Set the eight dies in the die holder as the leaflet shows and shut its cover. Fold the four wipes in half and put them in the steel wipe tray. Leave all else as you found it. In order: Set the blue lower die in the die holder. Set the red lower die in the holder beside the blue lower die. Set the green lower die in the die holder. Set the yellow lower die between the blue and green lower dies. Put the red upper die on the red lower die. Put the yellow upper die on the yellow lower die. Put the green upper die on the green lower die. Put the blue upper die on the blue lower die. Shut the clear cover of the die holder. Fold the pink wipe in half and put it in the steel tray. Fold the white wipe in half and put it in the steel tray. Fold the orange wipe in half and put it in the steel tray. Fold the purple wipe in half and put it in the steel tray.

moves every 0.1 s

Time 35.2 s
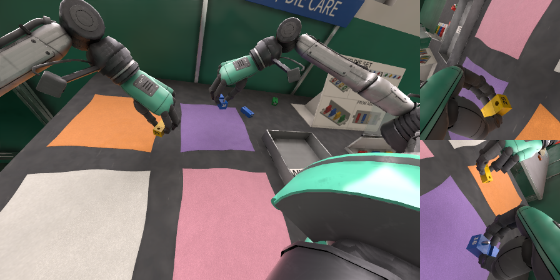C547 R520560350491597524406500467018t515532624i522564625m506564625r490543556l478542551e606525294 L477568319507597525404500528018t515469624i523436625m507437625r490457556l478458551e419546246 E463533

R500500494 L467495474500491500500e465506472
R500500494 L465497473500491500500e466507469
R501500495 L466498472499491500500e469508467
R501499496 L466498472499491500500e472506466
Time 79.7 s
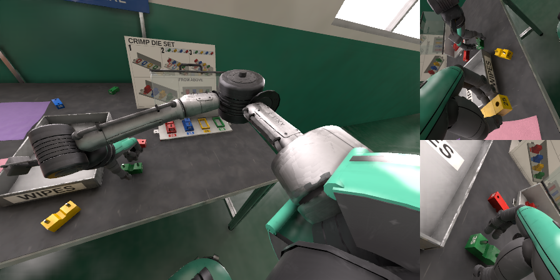C544 R451597311525597506478500598051t515514624i524580625m506580625r490540566l479539560e520535322 L383568254486597522415500447018t515470624i525437625m507437625r489457556l478458551e391541157 E463533

Rt500505500i500495500m500495500
Ri500495500
Rt500504500i500495500m500495500
Rt500504500i500495500m500495500
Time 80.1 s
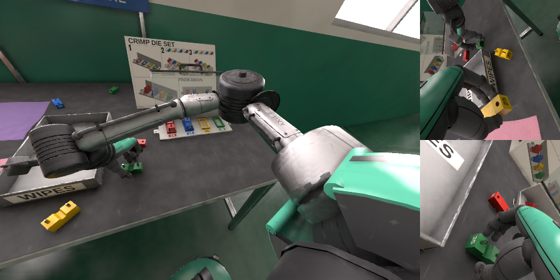C544 R451597311525597506478500598040t515519624i524573625m506574625r490540566l479539560e520535322 L383568254486597522415500447018t515470624i525437625m507437625r489457556l478458551e391541157 E463533

Rt500504500i500495500m500495500
Rt500504500i500495500m500495500
Rt500504500i500495500m500495500
Rt500504500i500495500m500495500
